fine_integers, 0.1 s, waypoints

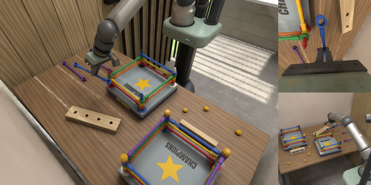R 745 -18 148, 25 -35 -90, 97 11 22, 8. Base. Camera 1035 531 654, -49 -46 -74, -67 74 -2
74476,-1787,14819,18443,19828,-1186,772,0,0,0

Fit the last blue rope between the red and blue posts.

72811,4029,16919,18507,19784,-1244,0,3,60,1
